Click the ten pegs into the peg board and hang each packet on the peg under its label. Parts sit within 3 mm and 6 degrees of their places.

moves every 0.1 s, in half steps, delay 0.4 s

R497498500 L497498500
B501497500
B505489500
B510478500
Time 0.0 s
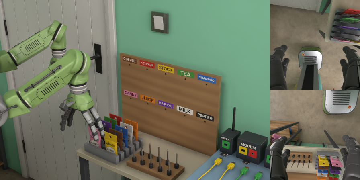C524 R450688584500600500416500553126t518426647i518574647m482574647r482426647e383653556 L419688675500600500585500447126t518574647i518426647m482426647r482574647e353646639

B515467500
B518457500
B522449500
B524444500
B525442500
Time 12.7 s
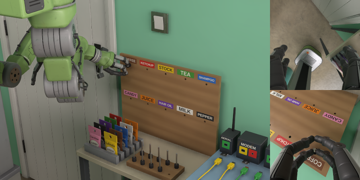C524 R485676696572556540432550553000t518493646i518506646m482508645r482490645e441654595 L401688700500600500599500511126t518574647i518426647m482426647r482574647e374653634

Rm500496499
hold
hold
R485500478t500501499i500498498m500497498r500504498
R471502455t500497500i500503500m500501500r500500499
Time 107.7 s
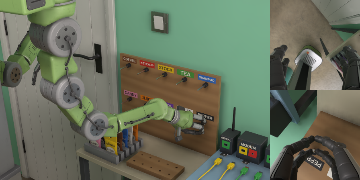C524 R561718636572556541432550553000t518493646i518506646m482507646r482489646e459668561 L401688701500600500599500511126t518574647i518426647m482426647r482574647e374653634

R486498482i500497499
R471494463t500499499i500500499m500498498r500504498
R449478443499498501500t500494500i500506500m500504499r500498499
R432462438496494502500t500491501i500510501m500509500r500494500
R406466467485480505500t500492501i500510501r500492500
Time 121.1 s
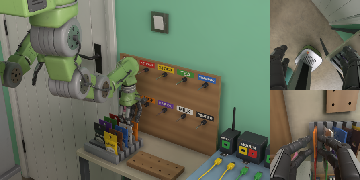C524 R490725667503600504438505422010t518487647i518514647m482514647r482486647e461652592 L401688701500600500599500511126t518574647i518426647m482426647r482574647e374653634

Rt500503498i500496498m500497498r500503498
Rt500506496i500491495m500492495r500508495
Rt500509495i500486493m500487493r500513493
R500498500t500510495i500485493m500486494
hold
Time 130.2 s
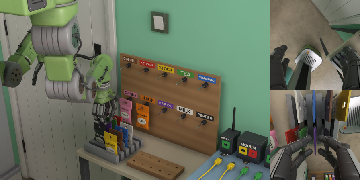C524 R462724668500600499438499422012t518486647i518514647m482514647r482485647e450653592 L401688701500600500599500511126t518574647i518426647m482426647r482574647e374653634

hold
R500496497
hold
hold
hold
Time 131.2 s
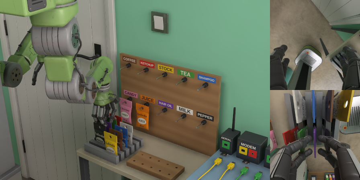C524 R462724668500600500438500422011t518487647i518514647m482514647r482486647e450653592 L401688701500600500599500511126t518574647i518426647m482426647r482574647e374653634

Rt500504498i500496498m500497499r500503498
R500488497t500507497i500491496m500493497r500507497
R500466497t500510496i500485494m500488494r500512494
R500438497t500511495i500484493m500487493r500514493
R500414497m500487494
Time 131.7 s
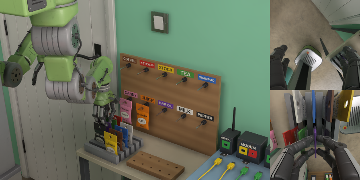C524 R462724668500600500438500422001t518493647i518510647m482509647r482492647e450653592 L401688701500600500599500511126t518574647i518426647m482426647r482574647e374653634

R500392497r500513494
R500376497
R514380494501500499500
R536396487504500496500
R568440472510500492500
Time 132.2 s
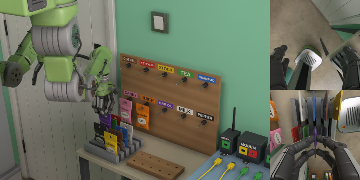C524 R462708668500600500438500422000t518494647i518509647m482508646r482493646e450649591 L401688701500600500599500511126t518574647i518426647m482426647r482574647e374653634

R601492459515500486500
R623532450519498482500
R629544450520498483500
R628544451522500482500
R626548452522500482500
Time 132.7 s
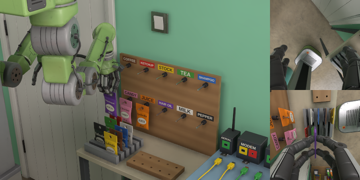C524 R475689663506600508438509422000t518494647i518509647m482508646r482493646e453645586 L401688701500600500599500511126t518574647i518426647m482426647r482574647e374653634

R606560469516500485500
R576576496511500491500
R549572520505500494500
R534550531
R524522527
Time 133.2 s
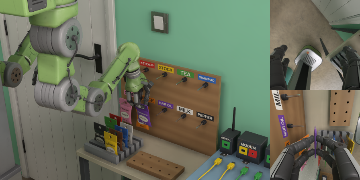C524 R507701653519595525441531425000t518494647i518509647m482508646r482493646e457656571 L402688701500600500599500511126t518574647i518426647m482426647r482574647e374653634

R511506515
hold
hold
hold
hold
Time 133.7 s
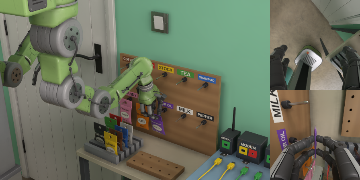C524 R516713659521594526442534426000t518494647i518509647m482508646r482493646e462657576 L402688701500600500599500511126t518574647i518426647m482426647r482574647e374653634

hold
R499500501
hold
hold
hold
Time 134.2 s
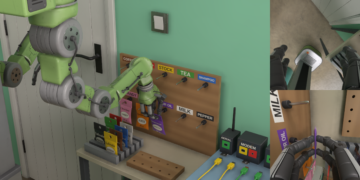C524 R516712659521594527442534426000t518494647i518509647m482508646r482493646e462657576 L401688701500600500599500511126t518574647i518426647m482426647r482574647e374653634

R506498505504500498500
R512498514507500495500
R516498518508500494500
R515500519510500492500
R515500516510500492500
R512500516508500494500
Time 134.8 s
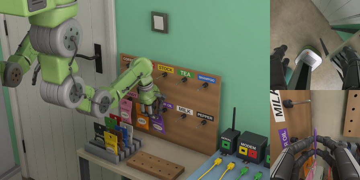C524 R516712660522593528443536426000t518494647i518509647m482508646r482493646e462657576 L401688701500600500599500511126t518574647i518426647m482426647r482574647e374653634

R514498515508500494500
R512500514508500494500
R508500510
hold
hold
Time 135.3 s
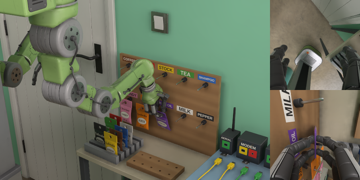C524 R520712665527590535445544429000t518494647i518508647m482508646r482493646e462658577 L402688701500600500599500511126t518574647i518426647m482426647r482574647e374653634

hold
hold
R500498497
R498498496
hold
hold
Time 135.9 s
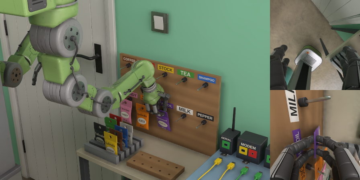C524 R522713667529588537446547430000t518494647i518508647m482508646r482493646e463658578 L401688701500600500599500511126t518574647i518426647m482426647r482574647e374653634

hold
Rt500505498i500492497m500494498r500506498
R501498499t500501500i500499500m500499500r500501500
Rt500499500i500501500m500501500r500499500
Rt500499500i500502500m500502500r500499500
Rt500498499i500502499m500502499r500498499
Rt500498499i500503499m500503499r500498499
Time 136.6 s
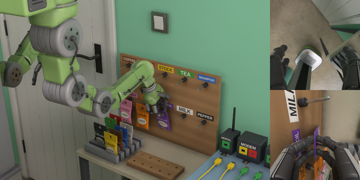C524 R522713667529588537446547430000t518493647i518509647m482508646r482492647e463658578 L401688701500600500599500511126t518574647i518426647m482426647r482574647e374653634

Rt500497500i500504500m500504500r500497500
Rt500498500i500503500m500503500r500497500
Rt500497500i500501500m500501500r500499500
Ri500499500m500499501r500499500
Rt500499500
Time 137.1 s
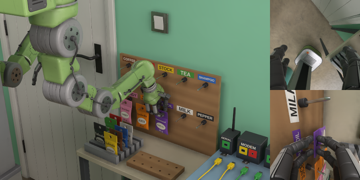C524 R522713667529588537446547430007t518490647i518512646m482512646r482489647e463658578 L402688701500600500599500511126t518574647i518426647m482426647r482574647e374653634

hold
hold
hold
hold
hold
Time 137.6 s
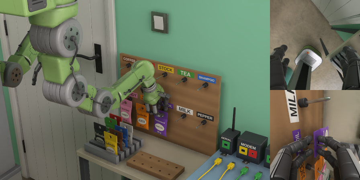C524 R522713667529588537446547430009t518487647i518513646m482512647r482488647e463658578 L402688701500600500599500511126t518574647i518426647m482426647r482574647e374653634

hold
R497486494t500498500i500502500m500502500r500498500
R492474490
R476468470
R454474453497500503500
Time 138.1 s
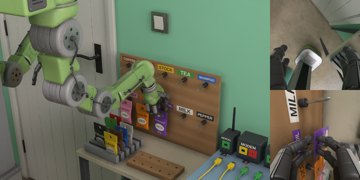C524 R522713667529588537446547430009t518488647i518513646m482512647r482488647e463658578 L401688701500600500599500511126t518574647i518426647m482426647r482574647e374653634

R421492456484500512500
R393510476469502523500
R378528498458502532500
R382534512454502536500
R403530515461500532500
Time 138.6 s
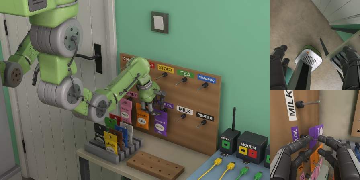C524 R513707659526590534444543429013t518486647i518515646m482514647r482486647e458660572 L401688701500600500599500511126t518574647i518426647m482426647r482574647e374653634

R430520509471500523500
R463508502486500512500
R487500496
R496498496500500503500
hold
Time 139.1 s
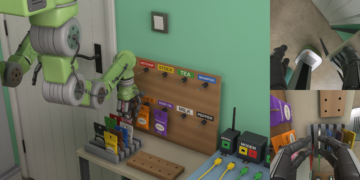C524 R487715660503600502438503422013t518486647i518515646m482514647r482486647e458652586 L402688701500600500599500511126t518574647i518426647m482426647r482574647e374653634

hold
hold
R501498499
R500508497
R500526497
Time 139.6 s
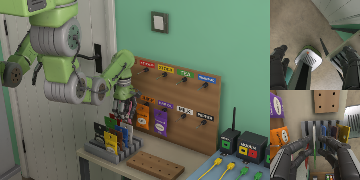C524 R485715660500600500438500422013t518486647i518515646m482514647r482486647e458652587 L401688701500600500599500511126t518574647i518426647m482426647r482574647e374653634

R500540497
R501546499
R503534500
R501518499
hold
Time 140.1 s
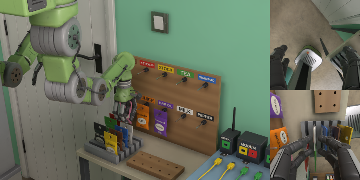C524 R485720660500600500438500422013t518486647i518515646m482514647r482486647e458653588 L401688701500600500599500511126t518574647i518426647m482426647r482574647e374653634

hold
Rt500504500i500498500m500496500r500503500
Rt500506500i500495500m500494500r500505500
Rt500506500r500505500
Rt500506500i500495500m500494500r500505500
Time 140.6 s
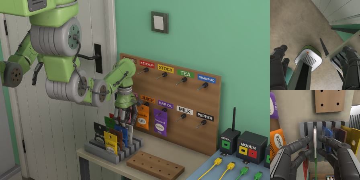C524 R485725660500600500438500422013t518486647i518515646m482514647r482486647e458654588 L401688701500600500599500511126t518574647i518426647m482426647r482574647e374653634

Rt500505500i500495500m500494500r500505500
Rt500501499i500495500m500499499r500506500
R500496497t500504498i500496498m500494497r500504498
R500478497t500508496i500492495m500489494r500509495
R503452497t500512495i500488494m500484493r500512493
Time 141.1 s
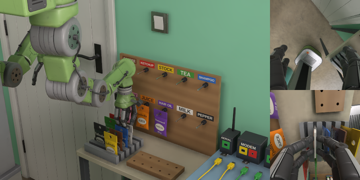C524 R485724660500600500438500422001t518492648i518510647m482509648r482491647e458654588 L401688701500600500599500511126t518574647i518426647m482426647r482574647e374653634

R512430492503500497500i500487494r500513493
R530424481505500494500m500485493
R570450461512500489500
R610484441518500486500t500509496
R632506428520500483500r500513494e516522434
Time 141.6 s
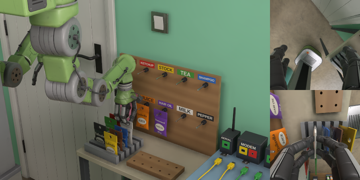C524 R486716660501600501438501422000t518494647i518509646m482507647r482493646e458653587 L401688701500600500599500511126t518574647i518426647m482426647r482574647e374653634

R634510429523498480500e514520437
R631508435523498480500
R623508447522500482500
R595504481515500486500
R563502511
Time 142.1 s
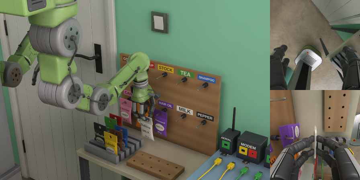C524 R509711649511598514439518423000t518494647i518509646m482507647r482492646e461655576 L401688701500600500599500511126t518574647i518426647m482426647r482574647e374653634

R532498518503500497500
R510498509
hold
hold
R498498496
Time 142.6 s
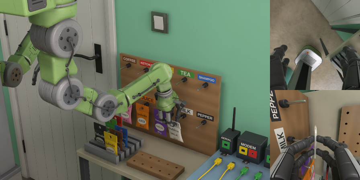C524 R534712643520594527442534426000t518494647i518509646m482507647r482492646e468657571 L402688701500600500599500511126t518574647i518426647m482426647r482574647e374653634

hold
hold
hold
hold
hold
